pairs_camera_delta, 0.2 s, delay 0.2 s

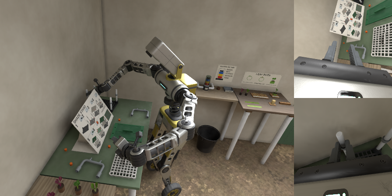R -515 -42 1676, -85 23 47, 30 -51 81, 14. L -152 217 951, -55 -12 82, 50 74 44, 34. Base. Camera 1073, 6 -83 -55

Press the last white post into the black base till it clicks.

R: position x=-4 y=+9 z=+7 rotation rx=-0.4 ry=+0.1 rz=-0.2 grip=-14 | L: position x=+0 y=+0 z=+0 | base forward=+0 left=+0 turn_left=+0.0
